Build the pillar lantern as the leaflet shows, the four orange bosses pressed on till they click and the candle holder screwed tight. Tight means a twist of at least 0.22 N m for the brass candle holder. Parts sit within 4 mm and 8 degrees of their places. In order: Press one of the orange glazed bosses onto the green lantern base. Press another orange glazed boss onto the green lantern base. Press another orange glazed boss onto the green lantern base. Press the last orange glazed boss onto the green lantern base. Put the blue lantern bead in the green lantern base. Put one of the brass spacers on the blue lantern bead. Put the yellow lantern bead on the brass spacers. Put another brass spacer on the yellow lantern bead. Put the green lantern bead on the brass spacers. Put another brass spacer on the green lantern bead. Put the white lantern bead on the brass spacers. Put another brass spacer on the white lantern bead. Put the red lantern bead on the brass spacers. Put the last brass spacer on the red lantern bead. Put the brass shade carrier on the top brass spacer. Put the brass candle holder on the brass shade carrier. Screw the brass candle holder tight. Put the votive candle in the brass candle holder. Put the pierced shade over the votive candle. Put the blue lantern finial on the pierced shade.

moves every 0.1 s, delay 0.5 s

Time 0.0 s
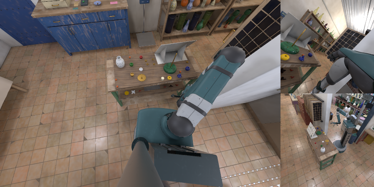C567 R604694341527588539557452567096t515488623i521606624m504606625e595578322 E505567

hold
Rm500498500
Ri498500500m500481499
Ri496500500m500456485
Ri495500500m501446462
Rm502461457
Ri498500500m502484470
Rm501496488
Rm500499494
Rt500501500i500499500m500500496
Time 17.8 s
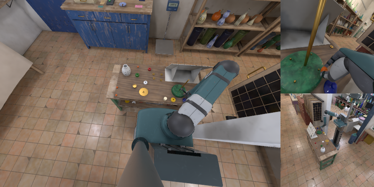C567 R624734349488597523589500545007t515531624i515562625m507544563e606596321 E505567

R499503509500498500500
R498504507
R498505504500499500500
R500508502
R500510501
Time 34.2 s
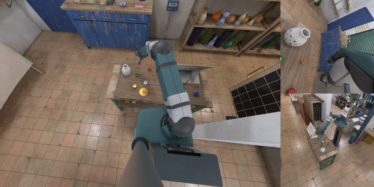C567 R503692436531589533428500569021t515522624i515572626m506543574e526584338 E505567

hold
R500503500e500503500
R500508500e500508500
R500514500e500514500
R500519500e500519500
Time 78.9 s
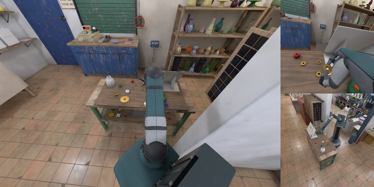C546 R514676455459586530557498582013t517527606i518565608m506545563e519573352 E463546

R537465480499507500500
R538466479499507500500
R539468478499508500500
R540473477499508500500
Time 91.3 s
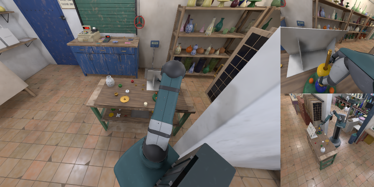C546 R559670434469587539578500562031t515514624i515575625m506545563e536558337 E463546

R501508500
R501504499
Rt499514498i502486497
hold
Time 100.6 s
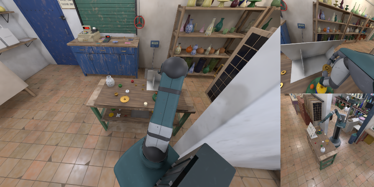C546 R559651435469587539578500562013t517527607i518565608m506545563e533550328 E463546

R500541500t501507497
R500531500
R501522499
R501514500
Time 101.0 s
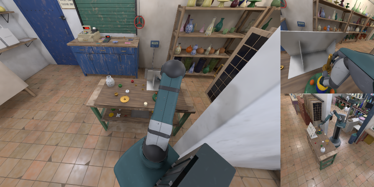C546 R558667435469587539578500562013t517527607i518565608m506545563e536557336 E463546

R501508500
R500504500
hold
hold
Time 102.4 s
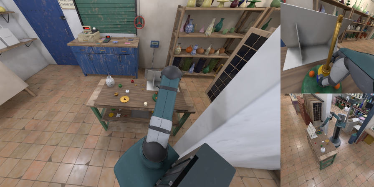C546 R559686435469587539578500562037t518513623i514585626m506543568e539570347 E463546

R502493495t500511501i500487501
R503486490500501500500t500516501
R500480477500502500500t500514500i500488500
R495476465500502501500t500502500i500501500
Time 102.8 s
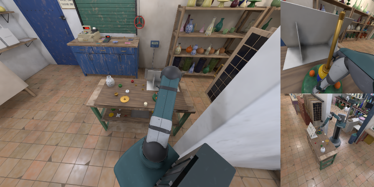C546 R558687435469587539578500562070t515489623i515604624m506544574e539570346 E463546

R483477460500500501500t500506500i500493500m500500499
R471482461500497500500t499504500i500496500m500499500
R460487467499494500500m500500501
R453489474499492500500t500504500i500498500m500500501
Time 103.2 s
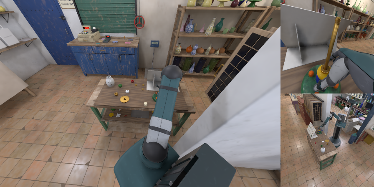C546 R559683431469586540579500562051t516501624i515591626m506544574e539564342 E463546

R448490478499490500500t501509500i501493500m500500498
R446491479499489500500t501500500i500499500m500500499
R446492480500489500500t500497500i500502500
R446493481500488500500m500500501
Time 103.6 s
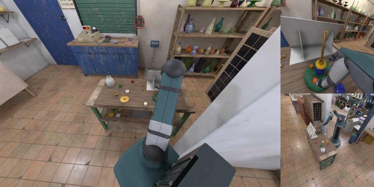C546 R551674415468586540578500563043t515507624i515586626m506543574e533552331 E463546

R447493482500488500500
R450493483500489500500
R461495487499491501500
R474497492499494501500
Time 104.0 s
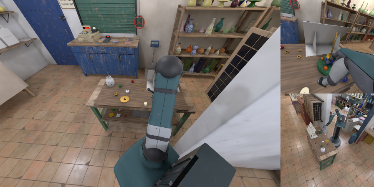C546 R532670406464587535569500572036t516512624i516582626m506543573e526547326 E463546

R486499497
hold
R497500500500499500500
hold
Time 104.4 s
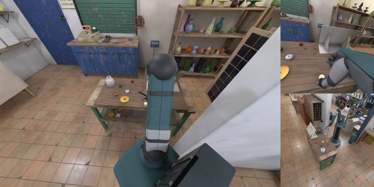C546 R512667398459587529556499583042t515508624i515585626m506543574e519543319 E463546

hold
B500500501
B500500508
B500500520
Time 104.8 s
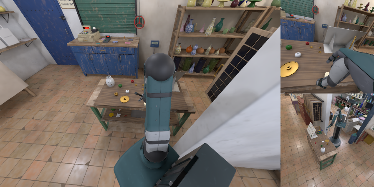C546 R505666395457587526552500585042t515508624i515585626m506543574e516543318 E463546

B500500535
R499500500 B500500548
B500500559
B500500566
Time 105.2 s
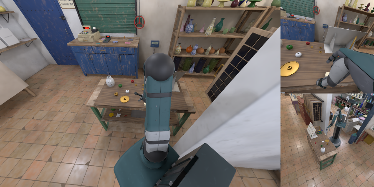C546 R504666395457587525552500586042t515508624i515585626m506543574e516543318 E463546

R500499499 B500500572
B500500574
R499500500 B500500573
B500500568
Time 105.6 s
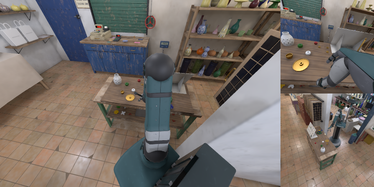C546 R504666395457587525551500586042t515508624i515585626m506543574e517543318 E463546

R500500500 B500500561
B500500551
B500500539
B500500525
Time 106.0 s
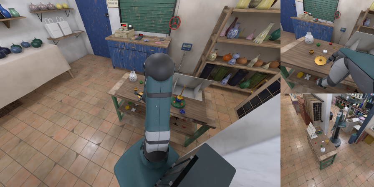C546 R504666395457587525551500586042t515508624i515585626m506543574e516543318 E463546

R501500501 B500500511
B503500503
R501500500 B508500501
B514500502
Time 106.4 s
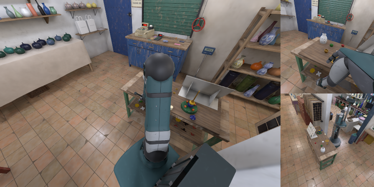C546 R504666395457587525551500586042t515508624i515585626m506543574e517543318 E463546

B520500504
B526500506
B531500508
B537500509
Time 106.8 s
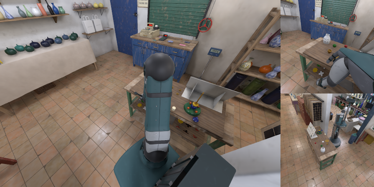C546 R504666396457587526551500586042t515508624i515585626m506543574e516543318 E463546

B542500510
B547501511
B552501512
B556501511
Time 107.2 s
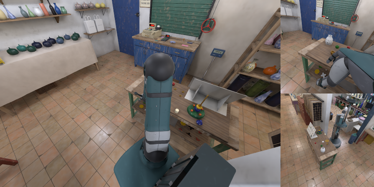C546 R504666395457587526552500586042t515508624i515585626m506543574e517543316 E463546

B560501512
B563501514
B566501514
B568501515
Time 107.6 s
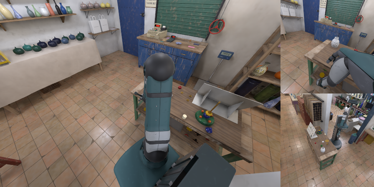C546 R504666395457587525552500586042t515508624i515585626m506543574e518543315 E463546

B571501516
B572501516
B573501516
B574501517
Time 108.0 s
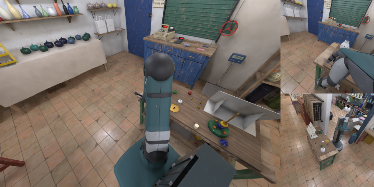C546 R505666395457587525552500586042t515508624i515585626m506543574e516543318 E463546

B574501517
B573501516
B572501516
B570501516
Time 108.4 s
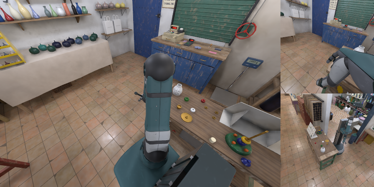C546 R504666395457587525552500586042t515508624i515585626m506543574e516543318 E463546

B569501516
B566501515
B564501514
B560501513
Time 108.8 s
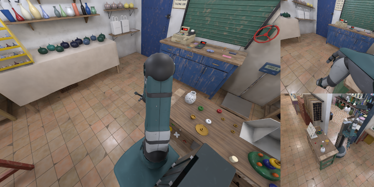C546 R505666395457587525552500586042t515508624i515585626m506543574e519543314 E463546

B556501512
B552501511
B548501510
B543501509
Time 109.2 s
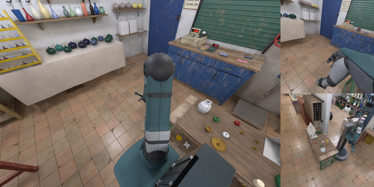C546 R505666395457587525552500586042t515508624i515585626m506543574e519543315 E463546

B537501508
B532501506
B527500504
B521500503
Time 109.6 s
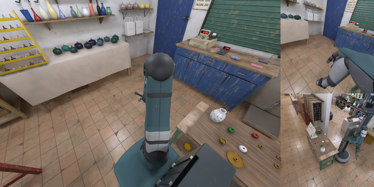C546 R505666395457587525552500586042t515508624i515585626m506543574e518543315 E463546

B514500503
B508500503
B504500501
B506500494
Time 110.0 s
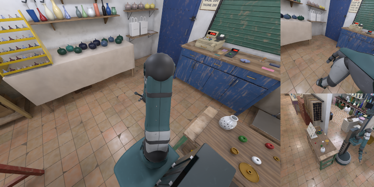C546 R505666395457587525552500586042t515508624i515585626m506543574e517543316 E463546

B512500483
B520500470
B527499458
R500501501 B534499447
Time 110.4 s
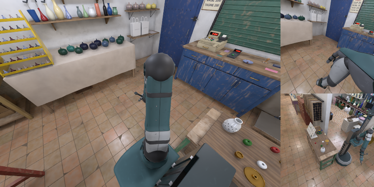C546 R505666395457587525552500586042t515508624i515585626m506543574e517543317 E463546

R501500501 B540498440
B545497433
B549497427
B551496424
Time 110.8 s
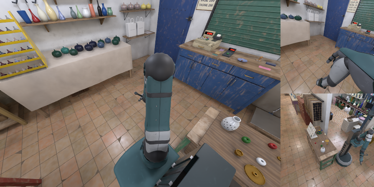C546 R505666395457587526552500586042t515508624i515585626m506543574e516543316 E463546

R501501501 B552496421
B553496421
B553496423
R500500500 B551496425
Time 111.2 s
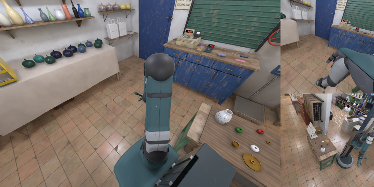C546 R505666395457587526552500586042t515508624i515585626m506543574e517542318 E463546

B547496431
B542497438
B537498447
B531498456
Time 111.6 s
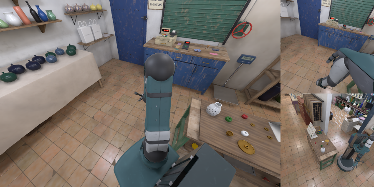C546 R505666396458587526552500586042t515508624i515585626m506543574e517543315 E463546

B525498465
R500499499 B517499477
B509499489
hold
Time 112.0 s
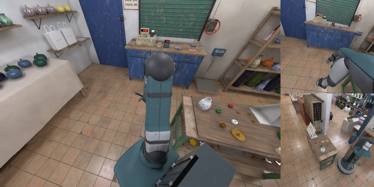C546 R505666395457587525552500586042t515508624i515585626m506543574e517543316 E463546

hold
R500500500
hold
hold
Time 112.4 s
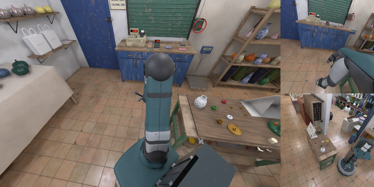C546 R505666395457587525552500586042t515508624i515585626m506543574e517543317 E463546

hold
B501500499
B504500498
B508500495
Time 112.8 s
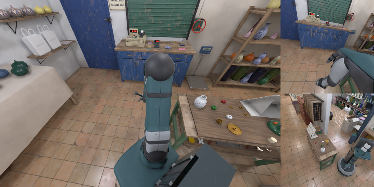C546 R504666395457587525551500586042t515508624i515585626m506543574e516543317 E463546

B512500492
B516500489
B520500486
B525500483
B529500481
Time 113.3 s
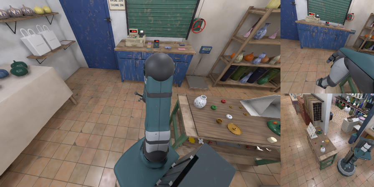C546 R504666395457587526551500586042t515508624i515585626m506543574e516543318 E463546

B532500478
B536499474
R501500500 B540499470
B543499469
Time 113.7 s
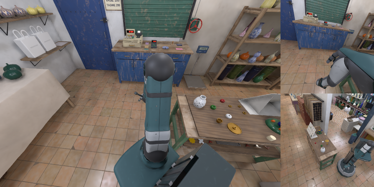C546 R504666395457587526551500586042t515508624i515585626m506543574e516543319 E463546

B547499466
B550498462
B553498459
B556498458
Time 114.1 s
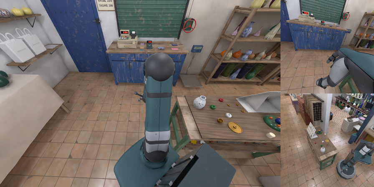C546 R504666395457587526551500586042t515508624i515585626m506543574e516543318 E463546

B559498457
B561497454
B564497452
B566497452
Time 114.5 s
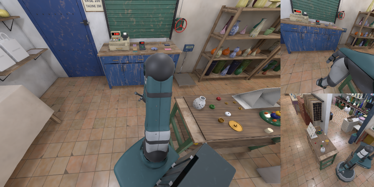C546 R505666395457587526552500586042t515508624i515585626m506543574e515543320 E463546

B568497450
B569497448
B571496447
B573496445
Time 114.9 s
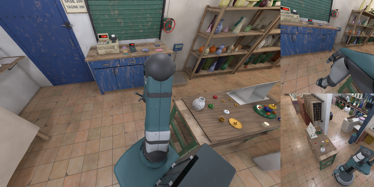C546 R505666395457587526552500586042t515508624i515585626m506543574e517543318 E463546

B573496446
B574496446
B575496445
R501500501 B576496444
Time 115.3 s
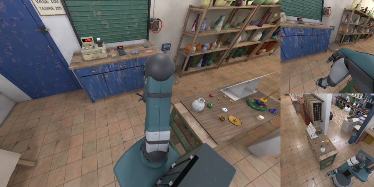C546 R505666395457587525552500586042t515508624i515585626m506543574e517543318 E463546

B576496443
B575496444
B575496445
B575496445
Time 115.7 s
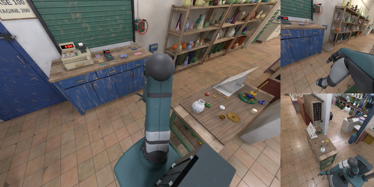C546 R505666395457587526552500586042t515508624i515585626m506543574e515542321 E463546

B574495445
B573495446
B572496449
B571496450
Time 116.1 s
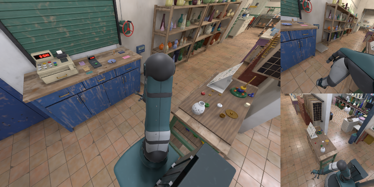C546 R505666395457587525552500586042t515508624i515585626m506543574e517543318 E463546

B569496450
B567496453
B565497455
B562497457
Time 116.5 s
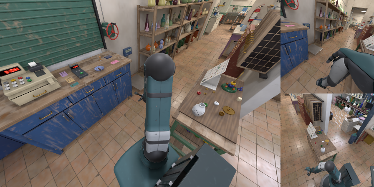C546 R505666395457587526552500586042t515508624i515585626m506543574e517543318 E463546

B560497458
B557498460
B554498463
B551498465
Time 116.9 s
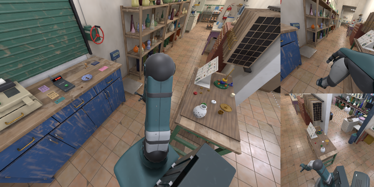C546 R505666395457587525552500586042t515508624i515585626m506543574e517543317 E463546

B548498467
R500500500 B545499470
B542499472
B538499474
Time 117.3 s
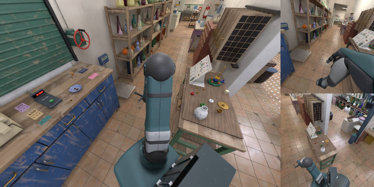C546 R505666395457587525552500586042t515508624i515585626m506543574e517543317 E463546

B535499477
B531500480
B526500483
R500500499 B522500485
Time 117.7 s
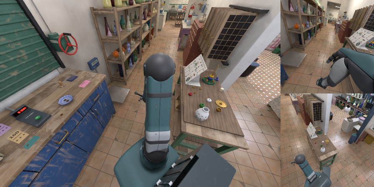C546 R505666395457587525552500586042t515508624i515585626m506543574e517543317 E463546

B519500487
B515500489
B510500491
B506500494
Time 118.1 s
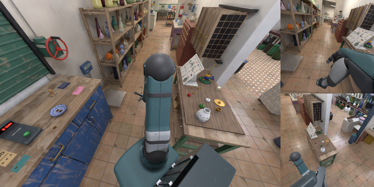C546 R505666395457587525552500586042t515508624i515585626m506543574e516543318 E463546

hold
hold
hold
B501500500
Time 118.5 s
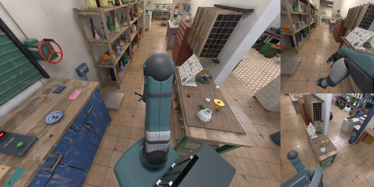C546 R505666395457587525552500586042t515508624i515585626m506543574e517543317 E463546

B504500496
B509500489
B516500481
B522500475
